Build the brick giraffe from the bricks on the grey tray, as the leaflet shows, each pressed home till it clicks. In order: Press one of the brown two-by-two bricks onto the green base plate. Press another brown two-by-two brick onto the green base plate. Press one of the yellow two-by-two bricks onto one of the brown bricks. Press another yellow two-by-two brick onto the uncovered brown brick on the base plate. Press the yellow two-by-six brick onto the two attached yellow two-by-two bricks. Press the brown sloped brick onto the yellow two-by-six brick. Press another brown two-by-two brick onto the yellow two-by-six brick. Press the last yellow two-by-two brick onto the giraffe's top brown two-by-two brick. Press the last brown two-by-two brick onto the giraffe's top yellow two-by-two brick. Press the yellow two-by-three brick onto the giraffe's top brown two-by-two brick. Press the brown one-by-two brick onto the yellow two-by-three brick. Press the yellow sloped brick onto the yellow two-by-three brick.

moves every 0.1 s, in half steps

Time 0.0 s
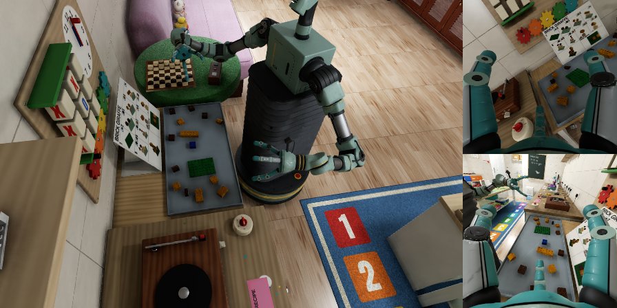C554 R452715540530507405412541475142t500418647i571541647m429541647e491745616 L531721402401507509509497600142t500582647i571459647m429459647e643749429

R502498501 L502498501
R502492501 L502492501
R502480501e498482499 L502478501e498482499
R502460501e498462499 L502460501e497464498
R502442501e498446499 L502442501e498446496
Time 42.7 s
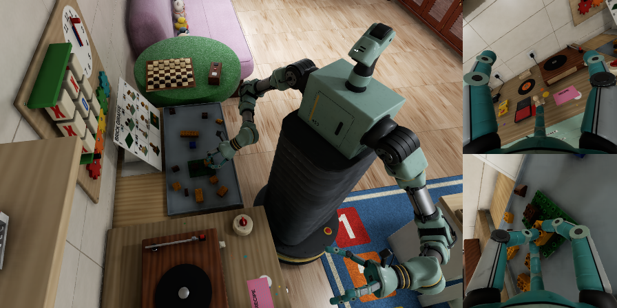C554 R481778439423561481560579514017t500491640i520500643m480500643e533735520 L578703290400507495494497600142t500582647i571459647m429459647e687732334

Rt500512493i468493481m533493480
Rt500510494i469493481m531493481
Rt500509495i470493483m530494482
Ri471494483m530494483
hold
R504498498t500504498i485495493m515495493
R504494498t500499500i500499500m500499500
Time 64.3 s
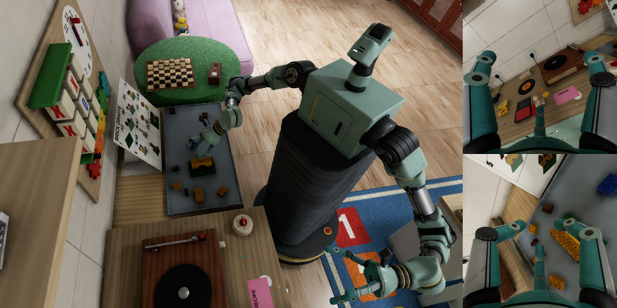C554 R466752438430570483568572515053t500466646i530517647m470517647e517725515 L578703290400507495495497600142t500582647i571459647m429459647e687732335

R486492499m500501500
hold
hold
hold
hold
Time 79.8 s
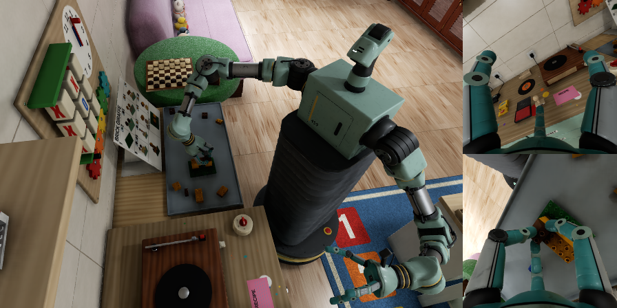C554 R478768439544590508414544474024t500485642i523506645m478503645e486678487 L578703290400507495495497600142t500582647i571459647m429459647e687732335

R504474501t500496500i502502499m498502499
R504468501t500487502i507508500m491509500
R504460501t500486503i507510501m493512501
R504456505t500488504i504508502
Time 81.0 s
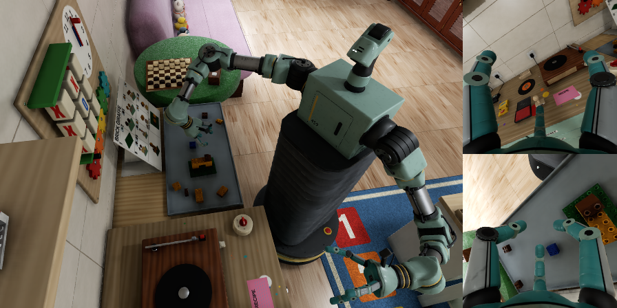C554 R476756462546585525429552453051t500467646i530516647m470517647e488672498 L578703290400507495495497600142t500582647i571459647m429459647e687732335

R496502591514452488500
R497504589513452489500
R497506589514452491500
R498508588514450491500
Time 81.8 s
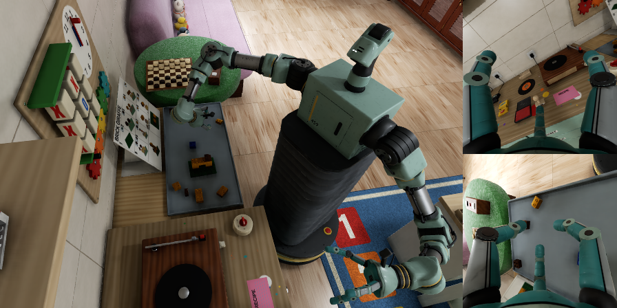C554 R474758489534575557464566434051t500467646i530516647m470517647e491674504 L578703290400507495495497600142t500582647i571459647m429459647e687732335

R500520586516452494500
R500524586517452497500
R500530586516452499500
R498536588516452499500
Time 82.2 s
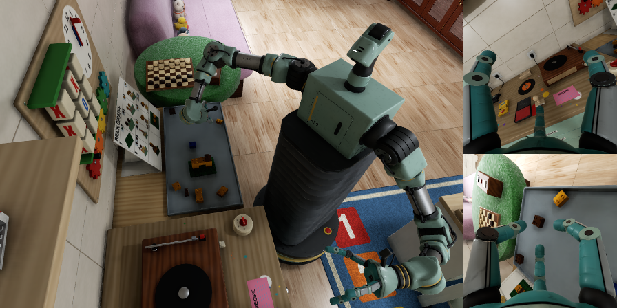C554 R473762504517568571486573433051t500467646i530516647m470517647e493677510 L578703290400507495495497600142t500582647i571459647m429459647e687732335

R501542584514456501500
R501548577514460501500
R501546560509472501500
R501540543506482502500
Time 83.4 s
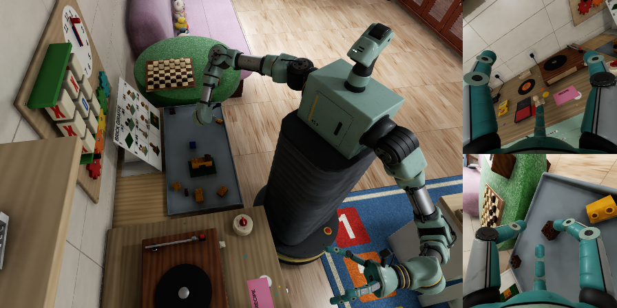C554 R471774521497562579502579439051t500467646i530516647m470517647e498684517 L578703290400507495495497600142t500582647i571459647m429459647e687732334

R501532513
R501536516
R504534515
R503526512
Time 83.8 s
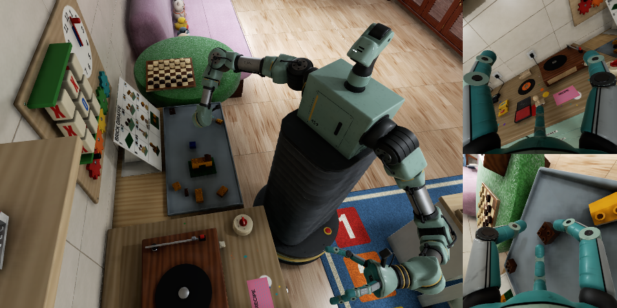C554 R471779523498561579502579439051t500467646i530516647m470517647e498687515 L578703290400507495495497600142t500582647i571459647m429459647e687732334

R504516508
hold
hold
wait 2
Rt500507500i493496500m507496500
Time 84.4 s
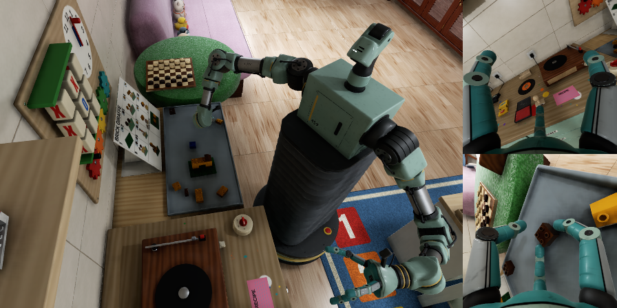C554 R471781524497562579502579438051t500467646i530516647m470517647e498689515 L578703290400507495495497600142t500582647i571459647m429459647e687732334

Rt500511501i489494500m511494500
Rt500511501i489494500m511494500
Rt500503499i495498498m505497498
Rt500510495i485492492m516492492
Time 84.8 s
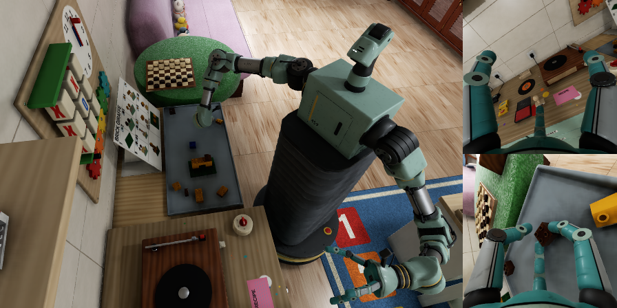C554 R471781524497562579502579438032t500477647i522511647m478512647e498688515 L578703290400507495495497600142t500582647i571459647m429459647e687732334

Rt500518490i473486483m527485483
Rt500525486i465482476m535482476
Rt500517490i466486477m534486477
Rt500510494m534489477
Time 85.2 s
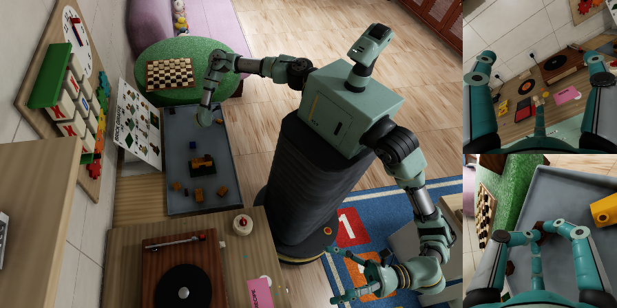C554 R471781524497562579502579438016t500493638i520503644m479503644e498688515 L578703290400507495495497600142t500582647i571459647m429459647e687732334

Rt500505497i466490478
Ri466491478
hold
R506494499m535491477
R504490498
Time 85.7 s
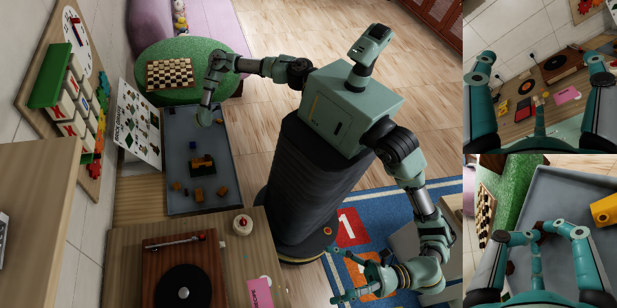C554 R471781524497562579502579438016t500493638i520503644m479503644e498688515 L578703290400507495495497600142t500582647i571459647m429459647e687732334

R504484498i465492477
R504478501m535492477
R504462498
R504438495
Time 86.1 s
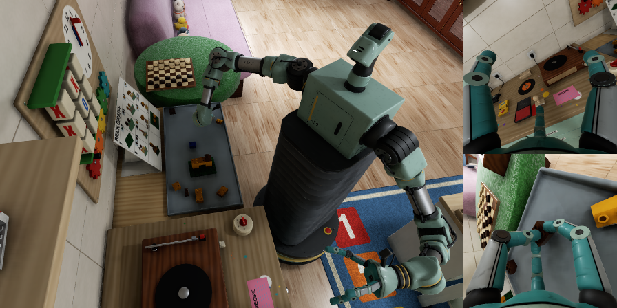C554 R471778524497562579502579438016t500493638i520503644m479503644e498687517 L578703290400507495495497600142t500582647i571459647m429459647e687732334

R503414482m536492476
R503392462500498500500t500505498
R501386437500496500500i464492477
R499390413501494498500e472456460
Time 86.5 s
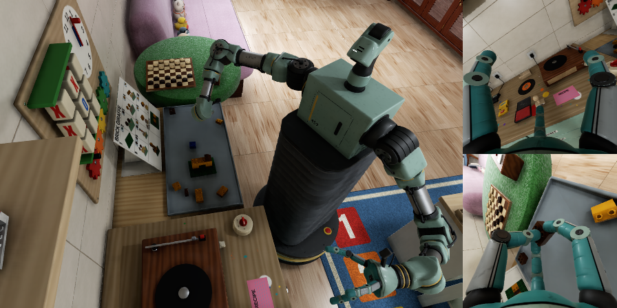C554 R471764519497562578502578438016t500493638i520503644m480503644e499680520 L578703291400507495495497600142t500582647i571459647m429459647e687732335

R498406393503494500500t500504498i464493477m536493477
R499422376503492500500t500503498
R497440364503492500500i465493478
R497456357502492501500t500502499i465494478m535494477
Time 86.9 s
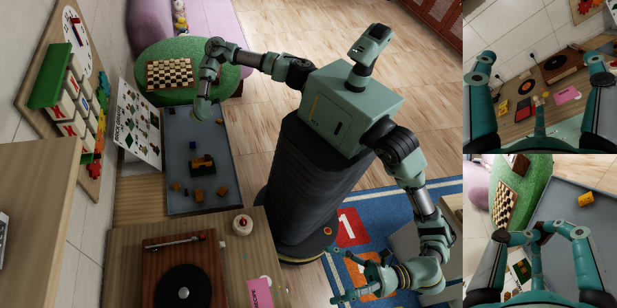C554 R469751501493562578505579438016t500493638i520503644m480503644e493672510 L578703290400507495494497600142t500582647i571459647m429459647e687732335

R497472354500492500500
R498484353500490500500
R499496351500490500500m536494477
R499506351500490500500t500501500i464494477
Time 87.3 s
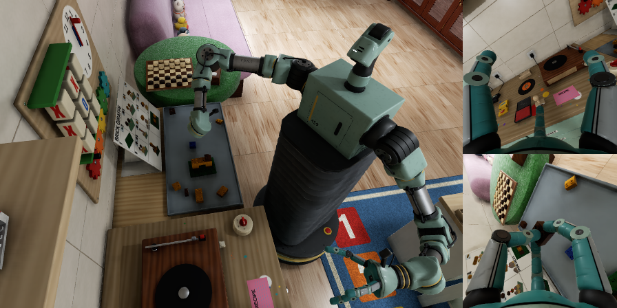C554 R468748479489561578508579439016t500493638i520503644m480503644e486669488 L578703290400507495495497600142t500582647i571459647m429459647e687732335

R499516351500490500500
R498524353500490500500e497548364
R498534356500492500500
R499546361497492500500m536495478
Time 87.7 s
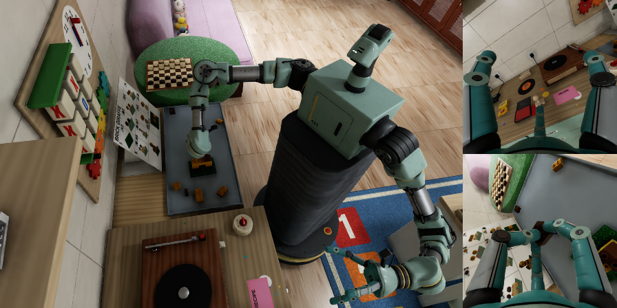C554 R467750458486561578511579440016t500493639i520503644m480503644e485672466 L578704290400507495494497600142t500582647i571459647m429459647e687733334

R501552375497492500500
R502556395t500500501
R503554421
R504546446499496502500t500499501i465495478m535496479
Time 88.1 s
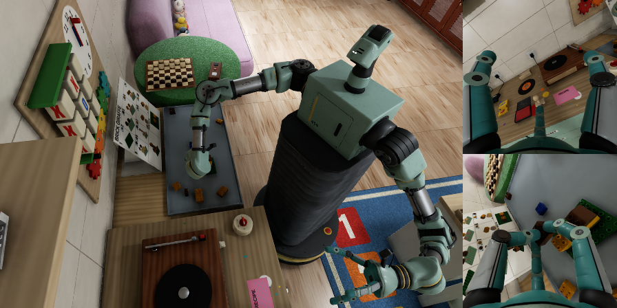C554 R466760438484561577513579440016t500493639i520503644m480503644e488681449 L578703290400507495495497600142t500582647i571459647m429459647e687733334

R503534468i466496480
R504518484t500498501m534497480
Rt500497502i467497481m534497481
hold
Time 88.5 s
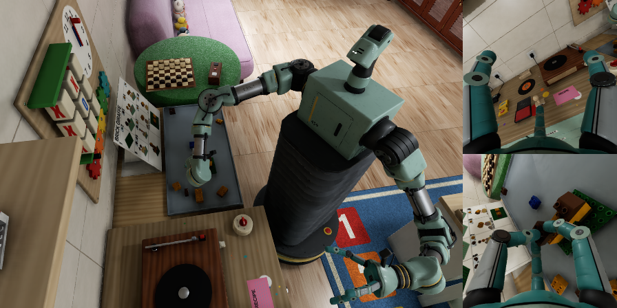C554 R466764434482561577514579440016t500493639i520503644m480503644e489686445 L578703290400507495495497600142t500582647i571459647m429459647e687733334

Ri465496478m535497479
hold
Rt500497502i466496479m534497480
R503500500495500496500i466497480
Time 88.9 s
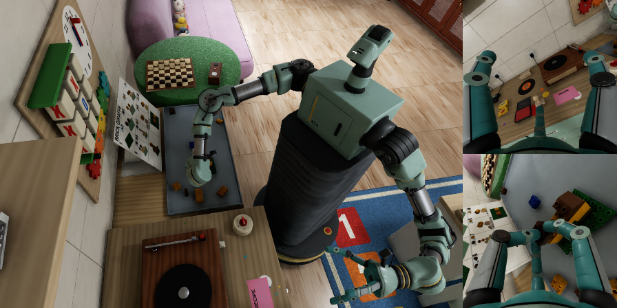C554 R466764434482562577514579440016t500492639i520503644m480503644e489686445 L578703290400507495495497600142t500582647i571459647m429459647e687733334

R502504501487500493500
R500508503485498494500
R502508504t500496503i465497479m535497480
R503508502
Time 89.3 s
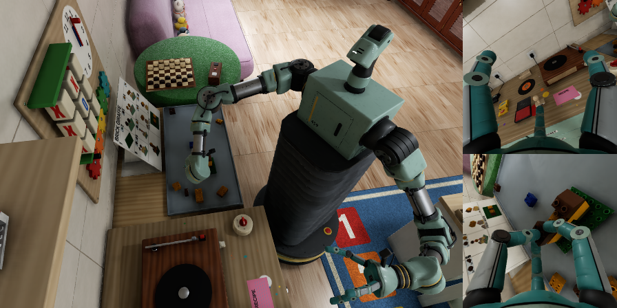C554 R465766434484567572517574435016t500492639i520503644m480503644e488686449 L578703291400507495495497600142t500582647i571459647m429459647e687733334

R504506498
R505506496t500495503i466498480m534498480
R504506498
R506510499t500494503i467498481m534499481
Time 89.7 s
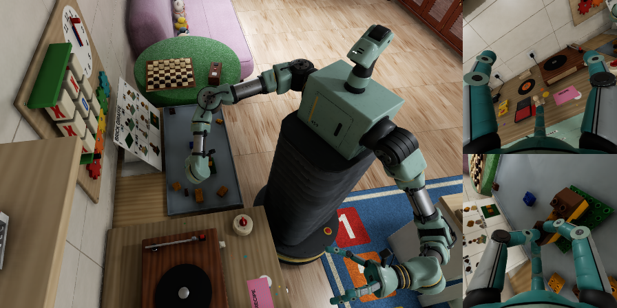C554 R465767434484567572517574435017t500492639i520503644m480503644e488687449 L579703290400507495495497600142t500582647i571459647m429459647e687733334

R507516497
R506522495i465498479m535498479
R506526495t500496503i461495475m539496475
R506526495t500508495i469491480m532491480
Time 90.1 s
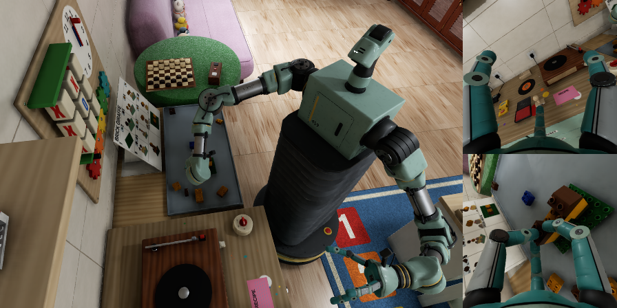C554 R465768433483567572516574435018t500490639i520501643m480501643e489689448 L579703291400507495495497600142t500582647i571459647m429459647e687733334

R506528495t500510494i467491479m533492479
R507528497m533493479
Rt500513494
R504518501
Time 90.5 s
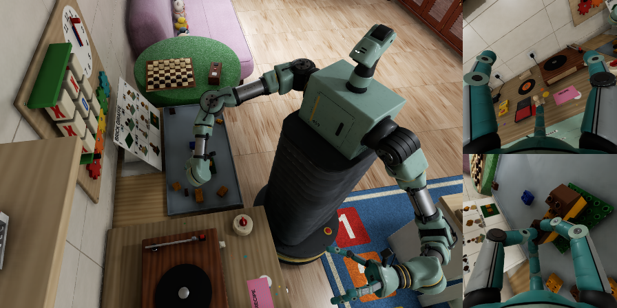C554 R465769433483566573516575436020t500487639i520497642m480497643e490690447 L579703290400507495495497600142t500582647i571459647m429459647e687733334

R505502504
R504494505
hold
hold
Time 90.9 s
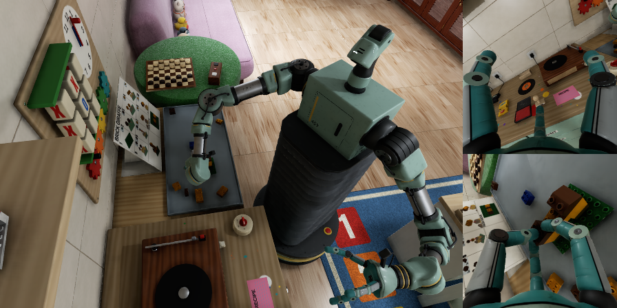C554 R465768433483567572517574435018t500490639i520499643m480499643e489689448 L578704290400507495494497600142t500582647i571459647m429459647e687733334

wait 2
Rt500510494i467492478m534492478
hold
R506498502t500505498i482494491m518494491
R506494502t500501500i499500500m501500500
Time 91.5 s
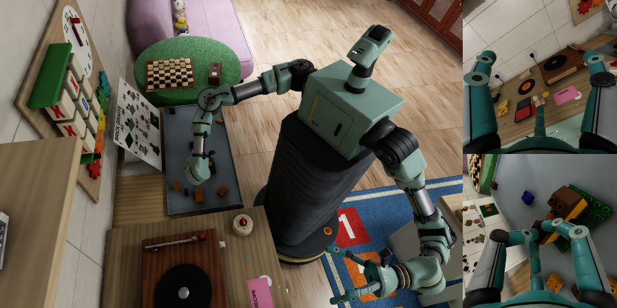C554 R465768433483567572517574435018t500490639i521500644m479499644e489688448 L578703290400507495495497600142t500582647i571459647m429459647e687733334

R506490502t500499500i501501500m499501500
R504484501t500497500i502501500m498502500
R504478501t500496500i502501499m498502499
R504470498t500487504i506507501m494507501
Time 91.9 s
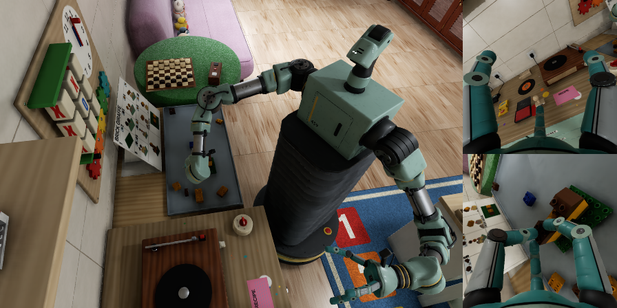C554 R465766434484567572517574435024t500487639i523501644m476502644e488687449 L578703290400507495495497600142t500582647i571459647m429459647e687733334

R506464499t500484505i507512502m493512502
R506456499t500484505i505512502m495512502
R497452488497498500500t500489504i503509502m498509502
R483452466494494498500t500493503i501505501m499505501
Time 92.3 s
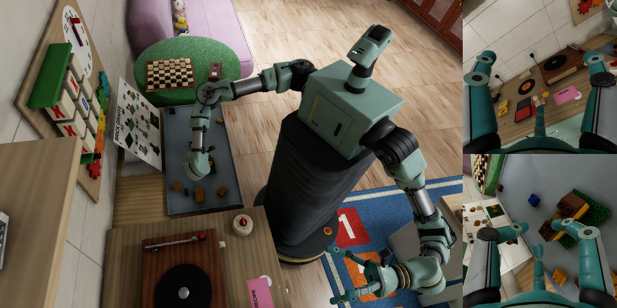C554 R465760433483568571517573434048t500469645i529514646m471515646e488682450 L578703290400507495495497600142t500582647i571459647m429459647e687733334

R465462435490486497500i501503501
R451480410484474496500m500502500
R443506395479466495500t500499500
R441534393477462494500i500501500
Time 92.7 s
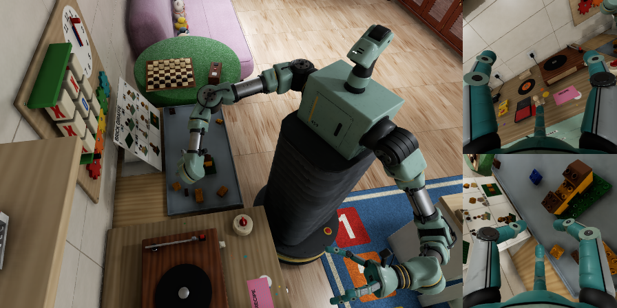C554 R456758419476574563528567431051t500467647i529516647m471517646e489682445 L578703290400507495494497600142t500582647i571459647m429459647e687733334

R447556405479466492500
R458574425482472494500
R471576447488480496500
R485566467493486500500
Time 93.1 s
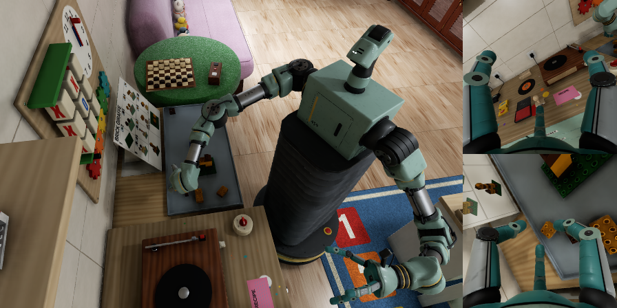C554 R449769407472580552540560430051t500466647i529517647m471517646e494693437 L578703290400507495495497600142t500582647i571459647m429459647e687733334

R496546482
R502526494
hold
hold
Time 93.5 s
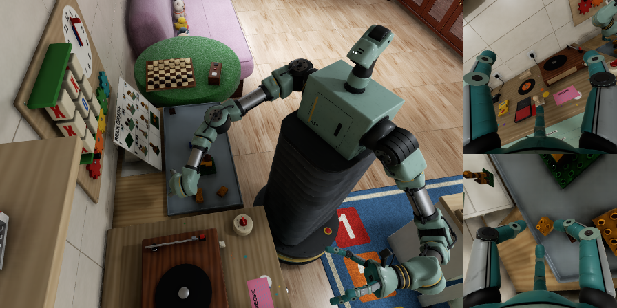C554 R447773405470581551541559431051t500466647i529517647m471517646e496698434 L578703290400507495495497600142t500582647i571459647m429459647e687733334

hold
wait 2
R504508508
R501518513498498499500
R497530518
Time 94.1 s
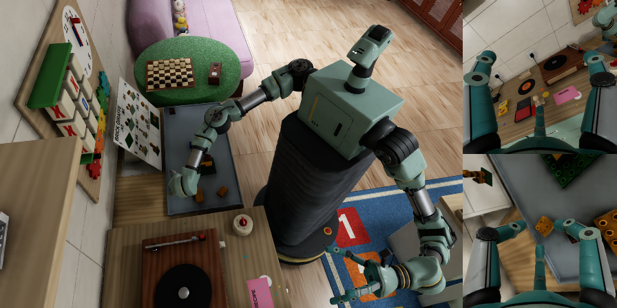C554 R447775405470581550542559431051t500466647i529517647m471517646e497699434 L578703290400507495495497600142t500582647i571459647m429459647e687733334

R498534520
R500532517500500500500
R502524514
R505514511
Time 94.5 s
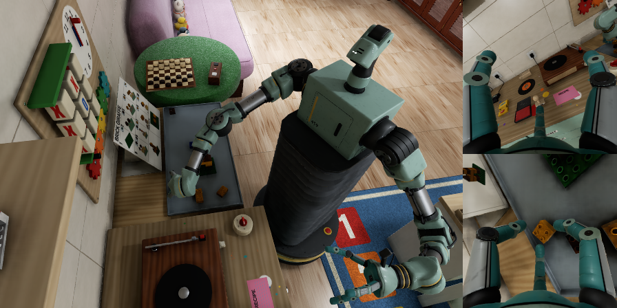C554 R445781408470581550542558431051t500466647i529517647m471517646e498702434 L578703290400507495495497600142t500582647i571459647m429459647e687733334

hold
hold
hold
hold
Rt500508500i493496500m507496500
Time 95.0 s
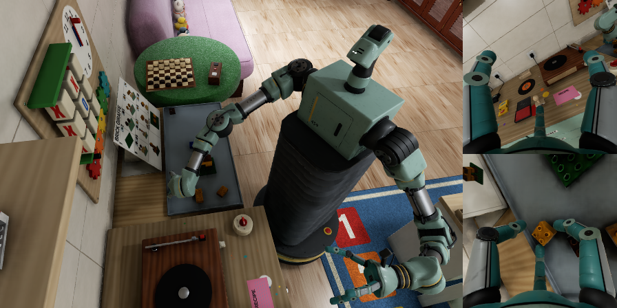C554 R445782408470581550542559431051t500466647i529517647m471517646e499703433 L578703290400507495495497600142t500582647i571459647m429459647e687733334

Rt500512500i489494500m510494500
Rt500512500i489494500m510494500
Rt500503499i495497498m504497499
Rt500510495i485491492m515492492
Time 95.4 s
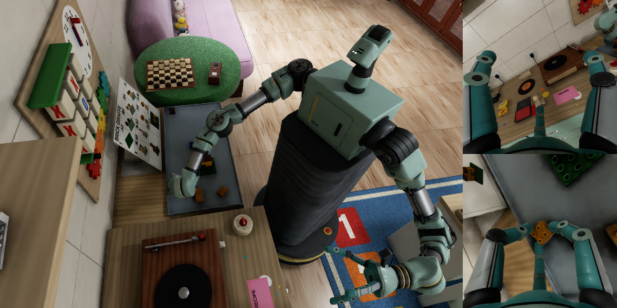C554 R445782408470581550542559431032t500478646i522511647m477511647e499703433 L578703290400507495495497600142t500582647i571459647m429459647e687733334

Rt500519489i473485482m527485482
Rt500525485i466482475m535482475
Rt500518489
Ri467487478m533487479
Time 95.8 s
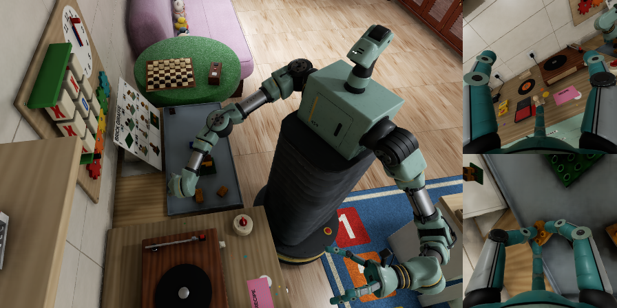C554 R445782408470581550542559431021t500486642i521505644m480506644e499703433 L578703290400507495495497600142t500582647i571459647m429459647e687733334

hold
R509492504
R509490504
R509482504
R509476504
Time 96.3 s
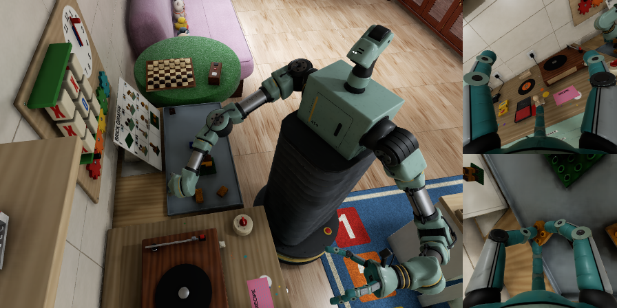C554 R445781408470581550542559431021t500487642i521505644m480506644e498703434 L578703290400507495495497600142t500582647i571459647m429459647e687733334

R509460504
R511440505
R518418516502504501500
R528400530502512501500
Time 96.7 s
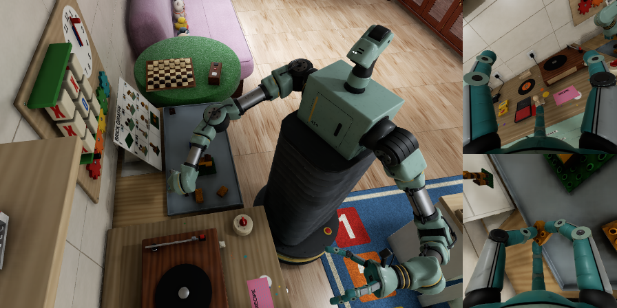C554 R445775408470581550542559431021t500487642i521505644m480506644e495698438 L578703290400507495495497600142t500582647i571459647m429459647e687733334

R542394548503520502500
R555402567503526502500
R566422582506532502500
R575446594509536501500
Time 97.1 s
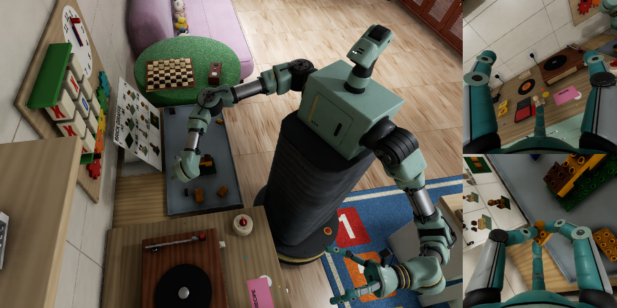C554 R451760416474580554535560428021t500487642i521505644m480506644e488686449 L578703290400507495495497600142t500582647i571459647m429459647e687733334

R575472591509536501500
R567496581507532500500
R554514561504524501500
R538524543504516501500
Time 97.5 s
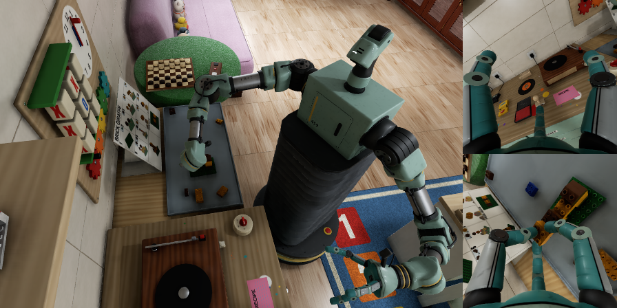C554 R462756430483578560521563425021t500487642i520505644m480505644e486681458 L578703290400507495495497600142t500582647i571459647m429459647e687733334

R526522526i466489479m533488479
hold
hold
hold
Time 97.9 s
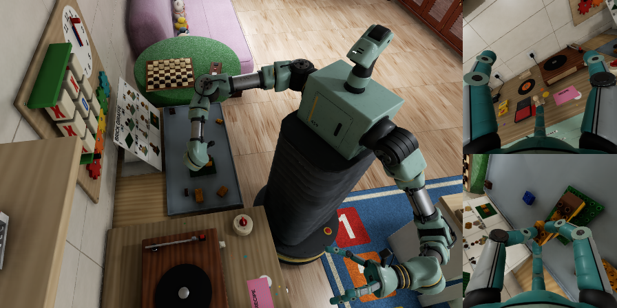C554 R465759434486577562517564425021t500487642i520505644m480506644e486682460 L578703290400507495495497600142t500582647i571459647m429459647e687733334

hold
R503504500
R503508500
R503510500
